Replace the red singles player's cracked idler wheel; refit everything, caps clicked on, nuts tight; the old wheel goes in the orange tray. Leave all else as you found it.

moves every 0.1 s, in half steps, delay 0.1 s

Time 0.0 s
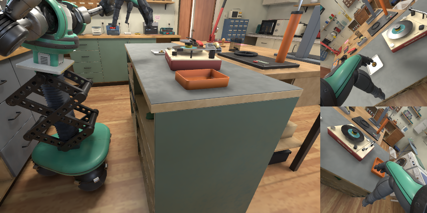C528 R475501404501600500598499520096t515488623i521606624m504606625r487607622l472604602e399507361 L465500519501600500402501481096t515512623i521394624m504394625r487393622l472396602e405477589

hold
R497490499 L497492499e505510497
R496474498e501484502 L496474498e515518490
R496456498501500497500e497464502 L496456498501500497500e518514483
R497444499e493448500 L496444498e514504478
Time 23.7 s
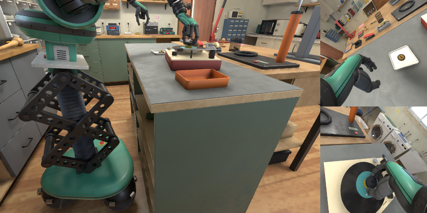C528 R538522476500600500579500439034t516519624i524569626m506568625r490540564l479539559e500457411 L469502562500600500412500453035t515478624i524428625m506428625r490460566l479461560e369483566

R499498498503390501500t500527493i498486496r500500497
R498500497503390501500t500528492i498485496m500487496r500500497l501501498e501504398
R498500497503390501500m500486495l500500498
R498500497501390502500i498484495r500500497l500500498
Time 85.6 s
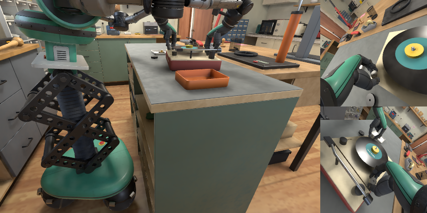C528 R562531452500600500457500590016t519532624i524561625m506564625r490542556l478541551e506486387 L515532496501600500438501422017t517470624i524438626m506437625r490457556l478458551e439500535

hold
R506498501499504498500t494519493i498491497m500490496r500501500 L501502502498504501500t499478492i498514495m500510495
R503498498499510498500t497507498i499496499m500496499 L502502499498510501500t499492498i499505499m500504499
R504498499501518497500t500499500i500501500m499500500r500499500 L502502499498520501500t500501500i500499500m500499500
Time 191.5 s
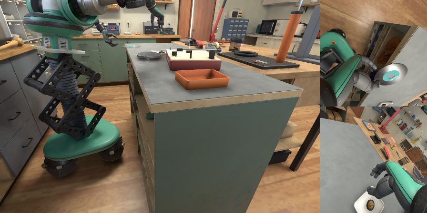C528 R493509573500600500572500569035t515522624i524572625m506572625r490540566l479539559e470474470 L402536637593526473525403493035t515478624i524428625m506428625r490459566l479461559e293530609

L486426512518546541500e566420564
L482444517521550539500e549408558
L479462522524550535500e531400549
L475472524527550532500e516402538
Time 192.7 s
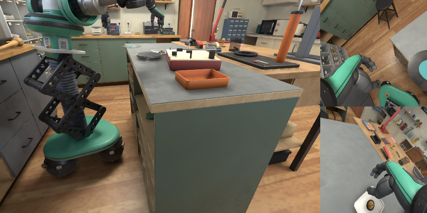C528 R493509573500600500572500569035t515522624i524572625m506572625r490540566l479539559e470474470 L385517647508592463520462410035t515478624i524428625m506428625r490459566l479461559e304481629

L470482513540550502500e447492490
L472482512538546498500
L473486511532540497500
L480488506524532496500
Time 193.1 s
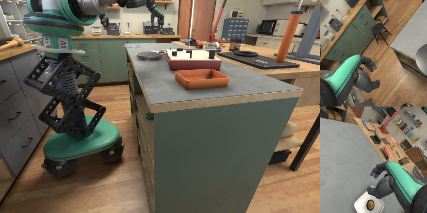C528 R493509573500600500572500569035t515522624i524572625m506572625r490540566l479539559e470474470 L379513651499599489487489401035t515478624i524428625m506428625r490459566l479461559e293479627

L486494505517520496500
L492496503509510499500
hold
hold
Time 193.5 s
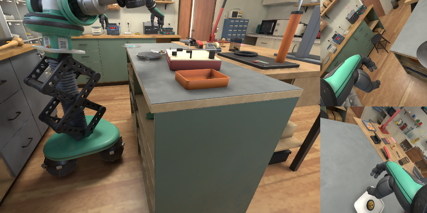C528 R493509573500600500572500569035t515522624i524572625m506572625r490540566l479539559e470474470 L376512652499600500473500404035t515478624i524428625m506428625r490459566l479461559e285480625

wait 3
Lt504498501i500496501m500499500
Lt528485498i501481500m500487503r500502505l500500501
Lt548464485i503451490m500459502r499491534l500501514
Lt546446468i502442478m499442492r494449553l493479540
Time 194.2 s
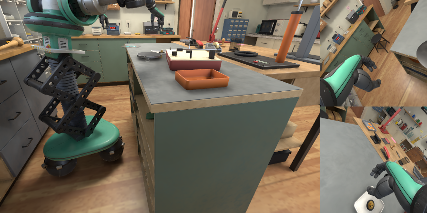C528 R493509573500600500572500569035t515522624i524572625m506572625r490540566l479539559e470474470 L376512652499600500474500404038t533470624i524415626m506420628r490461570l479461560e285480625

Lt519439457i501456476m498441478r493404530l483438538
Lt494451463i500478484m498464480r494412500l480419509
Li500491492r498451482l486440486
Lt491491494i499500501m500498498l496475485
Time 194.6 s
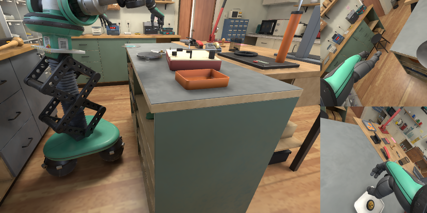C528 R493509573500600500572500569035t515522624i524572625m506572625r490540566l479539559e470474470 L376512652499600500474500404033t568408582i526362603m505356611r483375614l463404603e285480625

Lt497507506i493522518m499521513r501506504l500496496
Lt494521513i490554527m499568515r502543516l502517511
Lt484535512i493578520m501595481r505586497l511559512
Lt471543502i498568506m503575454r506584460l517577482
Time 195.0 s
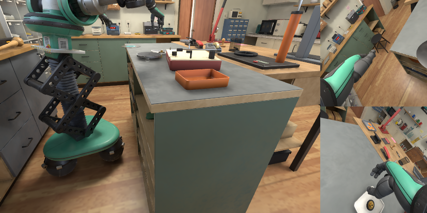C528 R493509573500600500572500569035t515522624i524572625m506572625r490540566l479539559e470474470 L376512652499600500474500404009t556406583i519383619m503381623r484376614l460384592e285480625

Lt472537494m502533455r505550451l514558460
Lt480524493i501514497l510522462
Lt491508495i500503499m500501493l503502483
Lt497502497i500503499r500500494l501500495
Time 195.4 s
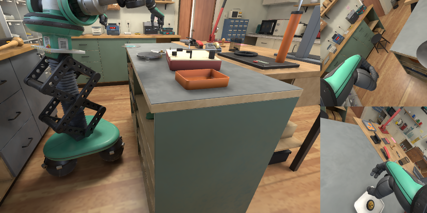C528 R493509573500600500572500569035t515522624i524572625m506572625r490540566l479539559e470474470 L376512652499600500474500404000t527453585i517449626m506456577r490460572l477462565e285480625

Rt500499500i500502501m500499500 Lt498501499r500499495
Rt500492501i498510502m499492496 Lt498502499
Rt500480502i496522502m499476477
Rt500472500i495528499m500475462
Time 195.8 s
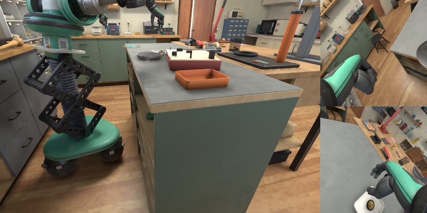C528 R493509573500600500572500569037t515520625i524575626m506569624r490540566l479539559e470474470 L376512652499600500474500404000t522456581i517452625m506456574r490460566l478462560e285480625

Rt500475497i494522496m501484462 Lt500500499
Ri495512497m501495477
Rm501498490
Rm500499494
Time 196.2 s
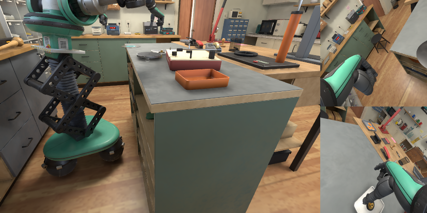C528 R493509573500600500572500569069t515490624i517604624m506544581r490540566l479539559e470474470 L376512652499600500474500404000t521456580i517453624m506456574r490460566l478462560e285480625

Rm500500495
Rt500499500
B499498498
B497493494
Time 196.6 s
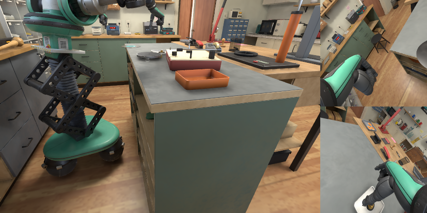C528 R493509573500600500572500569071t515488623i516604624m506544575r490540566l479539559e470474470 L376512652499600500474500404000t521456580i517453624m506456574r490460566l478462560e285480625

B494485486
B491476478
B487468471
B484461466
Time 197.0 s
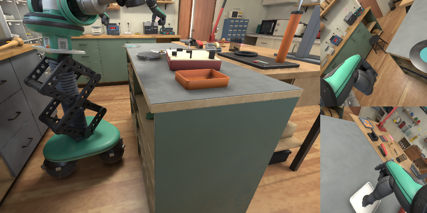C528 R499509560501600500576500565071t515488623i516604624m506544574r490540566l479539559e472474455 L386513645500600499469499405000t521456580i517453624m506456574r490460566l478462560e297480620

B482457461
B481454457
B480452455
B479451455
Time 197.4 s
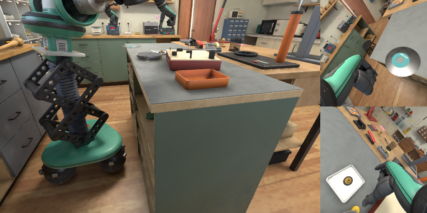C528 R513509529500600500582500558071t515488623i516604624m506544574r490540566l479539559e475474431 L409512625499600500460500408000t521456580i517453624m506456574r490460566l478462560e315480611

B480452456
B481455459
B483459463
B485465468
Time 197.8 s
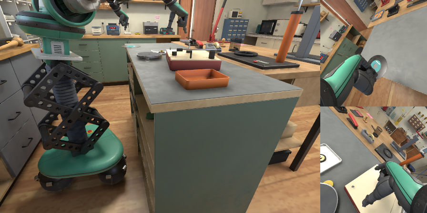C528 R524509489500600500588500547071t515488623i516604624m506544574r490540566l479539559e474474397 L433512597499600500449500414000t521456580i517453624m506456574r490460566l478462560e338480596

B489472473
B492479481
L499502506499500498500 B495488489
B498494495
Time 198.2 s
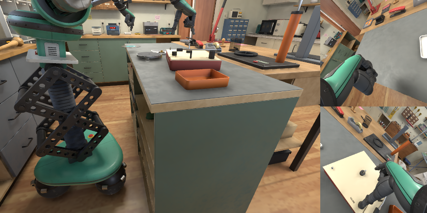C528 R529509463500600500592500540071t515488623i516604624m506544574r490540566l479539559e471474376 L447512578499600500442500419000t521456580i517453624m506456574r490460566l478462560e352480585

B501491492
B503480484
B504467474
B504456465
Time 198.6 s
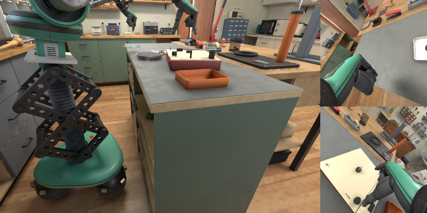C528 R530508457501600499593499537071t515488623i516604624m506544574r490540566l479539559e472474369 L451513574500600499440500420000t521456580i517453624m506456574r490460566l478462560e358480581

B504448458
B504442453
B504439450
B504438450
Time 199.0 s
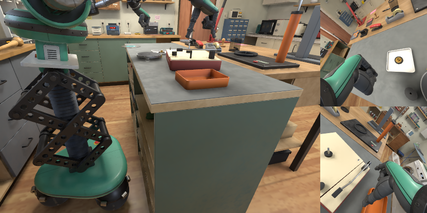C528 R543509420500600500597500526071t515488623i516604624m506544574r490540566l479539559e473474341 L478512546500600500431500428000t521456580i517453624m506456574r490460566l478462560e385480566

B504440451
B504444454
B504451460
B504460467
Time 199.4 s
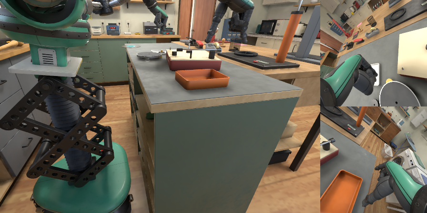C528 R551510375500600500599500512071t515488623i516604624m506544574r490540566l479539559e471474308 L505512509500600500421500438000t521456580i517453624m506456574r490460566l478462560e415480542

B503471476
B502483486
hold
hold
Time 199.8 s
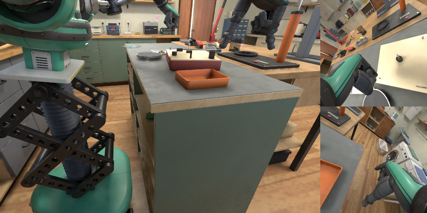C528 R553510351500600500600500505071t515488623i516604624m506544574r490540566l479539559e467474290 L517512488500600501417500444000t521456580i517453624m506456574r490460566l478462560e430480528

hold
hold
hold
R493502514500496500500t500502501i499498501 L501500494502510499500
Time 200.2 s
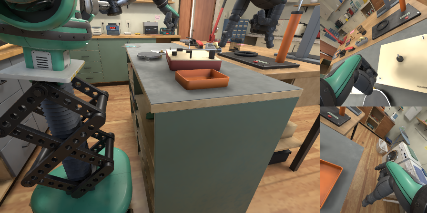C528 R552509353500600500600500505071t515488623i516604624m506544574r490540566l479539559e467474290 L516512490500600500417500444000t521456580i517453624m506456574r490460566l478462560e430480528

R485502542500490500500t500507501i499493501 L499504496502520496500
R477504569500484500500t500511501i500488501 L496508498503530493500
R471506585500478500500t500513500i500487500 L496510498503538491500
R466506596502476499500t500513500i500489500 L497512492504548488500
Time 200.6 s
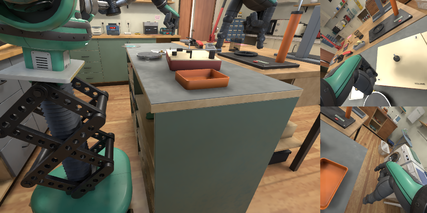C528 R550510360500600500599500511060t515495624i515596626m506544574r490540566l479539559e470473292 L516513488502600501411503455000t521456580i517453624m506456574r490460566l478462560e427481529

R464508600502474499500t500513500i500489500e535486527 L498512489504554488500
R462508601500474500500t500514500i500488500e535482534 L498512489501556487500
R463506602500474500500t500512500i500488500e540482538 L497512492498556487500
R463508602502474499500t500510500i500495500e542486544 L497514492498556487500
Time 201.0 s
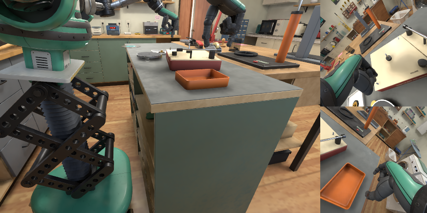C528 R542512380501600500596499529036t515511624i515581626m506544574r490540566l479539559e477470298 L516516486511599502401511491000t521456580i517453624m506456574r490460566l478462560e417482532

R465508604502474499500t500502500i500495500e542488551 L497514492498556487500
R465510601502474499500t500501500e542488554 L497514492495556486500
R463508602502474499500t500498500i500499500 L498514494494556487500
R463508602502474499500t501507499i501492499m500500499r500500499l500500499 L499514496492554488500
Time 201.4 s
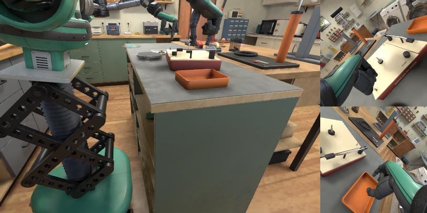C528 R534514405501600500587499549024t515519624i515573626m506543574r490540566l479539559e488467311 L516519484521598493409522535000t521456580i517453624m506456574r490460566l478462560e408484533

R465508604500474500500t500501500i500499500m500500501r499500500l500499500 L499514496492554488500
R466508603501472502500t500506499i500494499m500501500e535492573 L500514493492556488500
R465508601503474501500t499499500i499503500m500500501r500500501e530492576 L500512493490556490500
R465510601502474499500l501500500e526496574 L500512493489556491500
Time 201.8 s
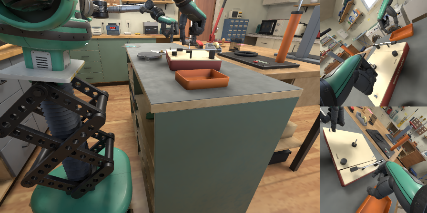C528 R527516424501600500578499563020t515522624i515570625m506544574r490540566l478539559e494466323 L516521483523596481427530562000t521456580i517453624m506456574r490460566l478462560e409485533

R466508599502474499500t500498501e523502576 L502508492489552491500
R468512585502478499500e517506568 L500508493490544492500
R475518566502484499500e512506553 L501508494492534496500
R487522538502490499500 L501506497496524498500
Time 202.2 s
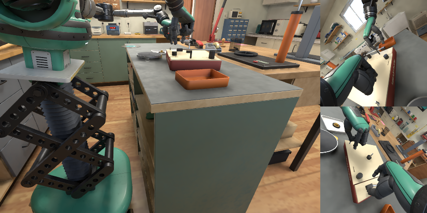C528 R519518446501600501564499577022t515521624i515572625m506543575r490540566l479539559e500466341 L516524481518592465458539582000t521456580i517453624m506456574r490460566l478462560e419490531

R496520515 L501502497499514498500
R498514501 L498500497500506500500
R499504498 L499500498500502500500
hold
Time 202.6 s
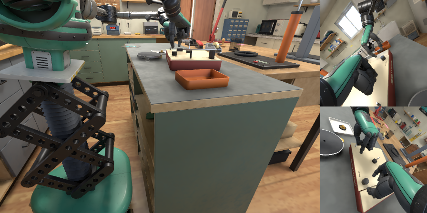C528 R518522449501600502562498578022t515521625i515572625m506543575r490540566l479539559e500468343 L516525480515591462466541585000t521456580i517453624m506456574r490460566l478462560e421491530

L500500500
hold
hold
R498506501 L501514502
R496514505 L504528502
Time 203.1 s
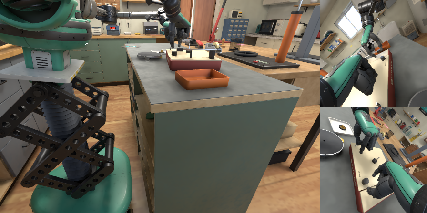C528 R518522449501600502562498578022t515521625i515572625m506543575r490540566l479539559e500468343 L516525480515591462466541585000t521456580i517453624m506456574r490460566l478462560e421491530

R496524508 L505536504
R497526509 L505534504
R496526508 L502528503e504502499
R496524505 L500520500
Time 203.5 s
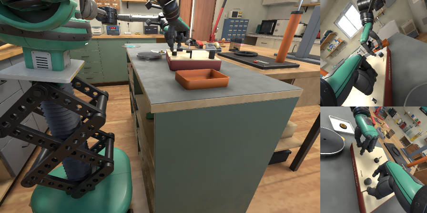C528 R517527451501600502562498578022t515521625i515572625m506543575r490540566l479539559e501470345 L517532481515591462466541585000t521456580i517453624m506456574r490460566l478462560e423494530

R498520501 L500514500
R500514500 L498516501
R502510499 L498522501
R503508501 L500526500
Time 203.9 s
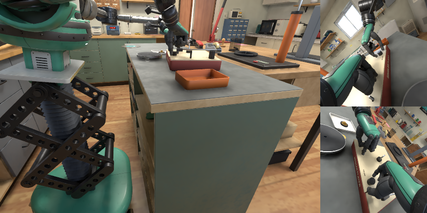C528 R517530451501600502562498578022t515521625i515572625m506543575r490540566l479539559e501472345 L517533481516591462466541585000t521456580i517453624m506456574r490460566l478462560e422494530

Li500499500
Li500499501
Li500498501
hold
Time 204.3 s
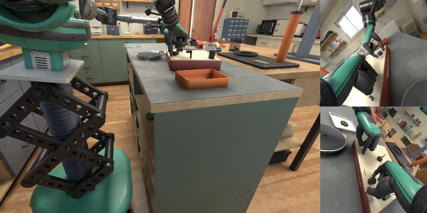C528 R517531451501600502562498578022t515521625i515572625m506543575r490540566l479539559e501472345 L517533481516591461466542584000t521456580i517452625m506456574r490460566l478462560e422494530

Li499500500
R503502501t500501500 Li500501500
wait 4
R506502501
R507504503 Li500501500
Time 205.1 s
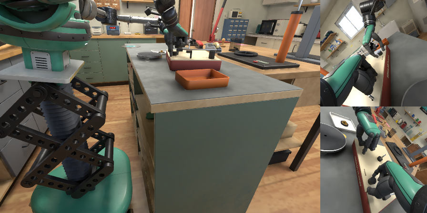C528 R517531451501600502562498578021t515522625i515572625m506543575r490540566l479539559e501472345 L517533481516591461467542584000t521456580i517451625m506456574r490460566l478462560e422494530

R507504503
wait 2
Rt500501499
R505504504
hold
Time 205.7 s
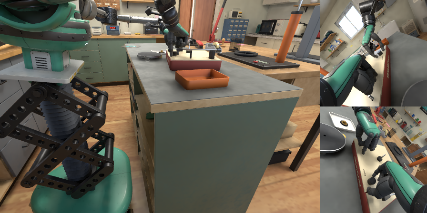C528 R517531451501600502562498578022t515521624i515572625m506543575r490540566l479539559e501473346 L517533481516591461467542584000t521456580i517452625m506456574r490460566l478462560e422494530

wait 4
Rt500504500i500496500 Li500499500
hold
Ri500496500
Rt500503500i500496500 Li500499500
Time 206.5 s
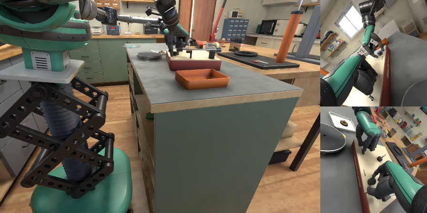C528 R517531452501600502562498578018t515523624i515569625m506543575r490540566l479539559e501473346 L517533481516591461467542584000t521456580i517453624m506456574r490460566l478462560e422494530

Ri500496500
Rt500503500i500496500
Ri500495500
Rt500503500
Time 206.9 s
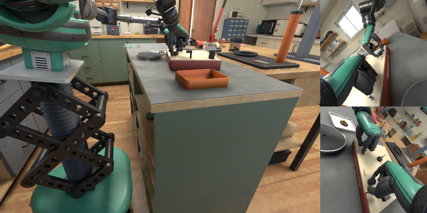C528 R517531452501600502562498578013t515526624i515564625m506543575r490540566l479539559e501473346 L517533481516591461467542584000t521456580i517453624m506456574r490460566l478462560e423494530

Rt500503500i501495500
Rt500500501i500500499
Rt501511497i502488496m500500498r500500498l500500499
Rt502523492i504476490m500500497r500500497l500500498 Li499498500
Rt503532487i506468485m500500497r500500497l501500497
Rt503530488m500500497r500500497
Rt503530488i506469485m500500497r500500497l501501497 Li499498500
